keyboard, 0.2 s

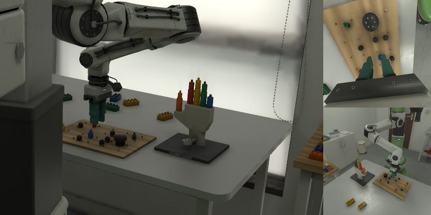R -182 571 1678, 1 100 0, -49 0 -87, 27. Base. Camera 651, 2 29 96, 100 -6 0

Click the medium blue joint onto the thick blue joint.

> a13 f9
